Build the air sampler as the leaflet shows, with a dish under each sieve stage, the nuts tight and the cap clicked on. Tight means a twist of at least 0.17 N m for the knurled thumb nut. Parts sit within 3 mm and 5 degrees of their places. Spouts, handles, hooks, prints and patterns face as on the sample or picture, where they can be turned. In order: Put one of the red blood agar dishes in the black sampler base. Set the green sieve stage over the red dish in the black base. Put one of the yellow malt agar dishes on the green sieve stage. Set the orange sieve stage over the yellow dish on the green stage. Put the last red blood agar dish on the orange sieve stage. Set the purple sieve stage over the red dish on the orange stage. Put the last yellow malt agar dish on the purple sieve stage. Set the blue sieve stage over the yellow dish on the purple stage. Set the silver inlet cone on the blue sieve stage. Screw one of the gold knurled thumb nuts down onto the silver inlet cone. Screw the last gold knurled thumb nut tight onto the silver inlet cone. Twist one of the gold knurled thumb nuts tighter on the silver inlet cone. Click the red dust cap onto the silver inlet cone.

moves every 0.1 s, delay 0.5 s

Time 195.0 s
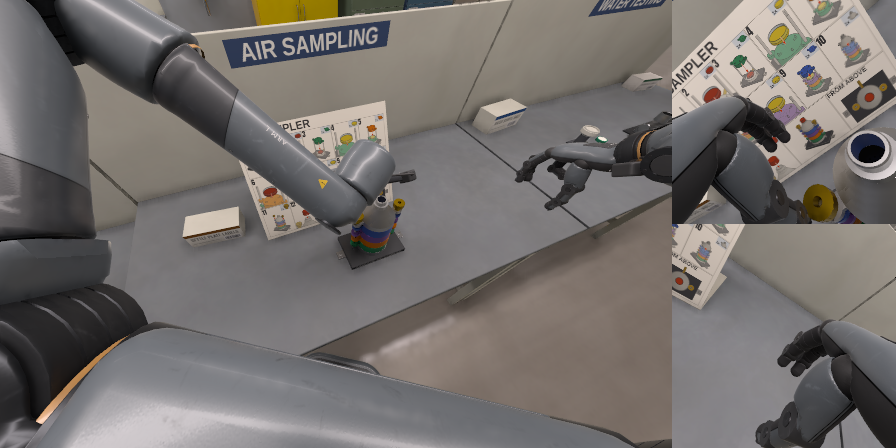C555 R607587333500600500483500599065t517506623i527588625m506588625r487541567e623525221 L504604339500600500535500406068t515497623i527412625m506412625r487460566e436507313

L488513480t499502500
L473506496
L472501512
L480500523
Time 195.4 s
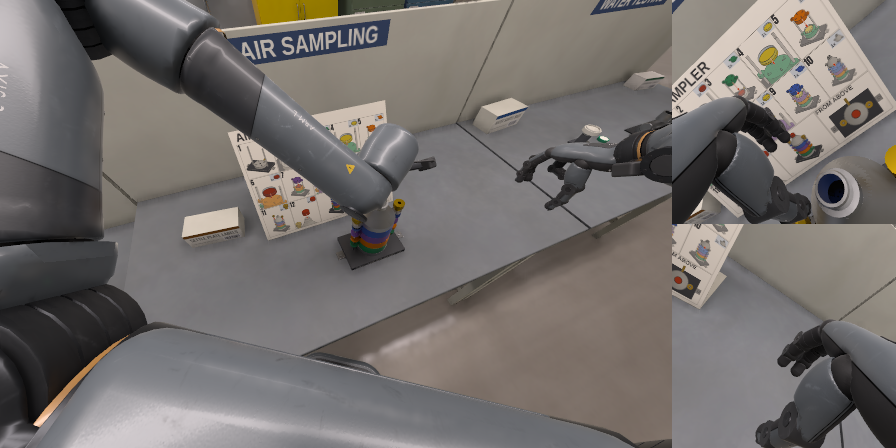C555 R607587332500600500483500599065t517506623i527588625m506588625r487541567e622525220 L512600339500600500535500406063t517491624i527412625m506412625r487460566e441506313

L500500526t500496500
L520498522t502495500e517501504
L528489508t504496500
L526483491t507500500
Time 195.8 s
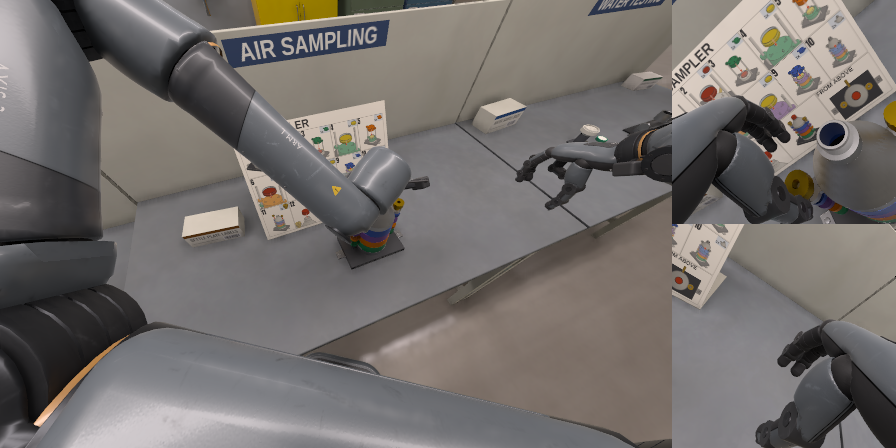C555 R607587333500600500483500599065t517506623i527588625m506588625r487541567e622525220 L507604333500600500535500406067t517496624i527412625m506412625r487460566e440506313

L511495474t504503500
L497511466t501503500
L493512477t499502500
Lt498502500
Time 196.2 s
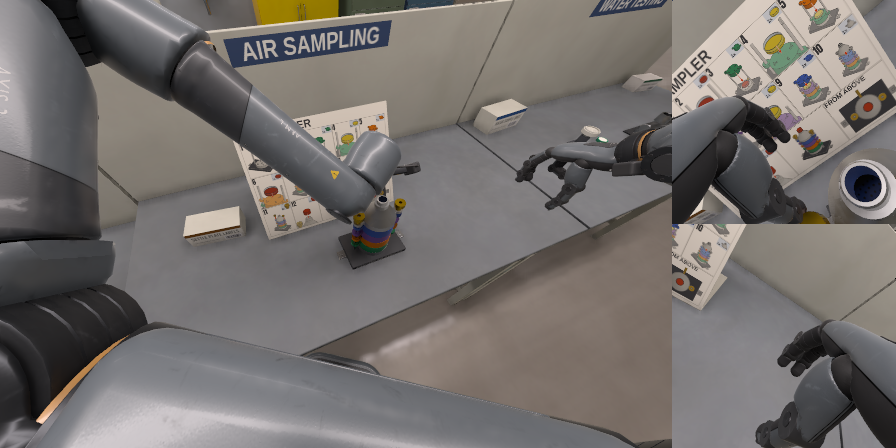C555 R607586333500600500483500599065t517506623i527588625m506588625r487541567e623525220 L508603342500600499535500406062t513491623i527412625m506412625r487460566e439507314

L500501501
L502500501500500500500
hold
L499499499
